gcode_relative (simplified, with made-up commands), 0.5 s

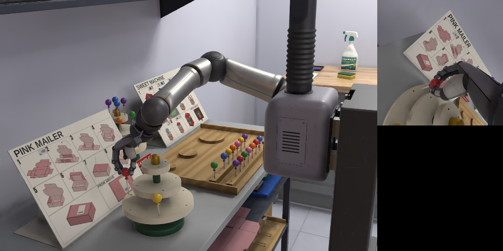R 467 170 197, 1 0 -100, 100 -5 1, 18, tips 13 23 104, 20 54 106, 5 53 105, -8 36 47. Base. Camera -163 1025 676, 43 -84 -32, -90 -44 -3

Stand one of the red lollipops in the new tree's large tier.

G91 G1 X-1.0 Y-0.7 Z-2.3 A0.0 B0.0 C0.0 S3.1
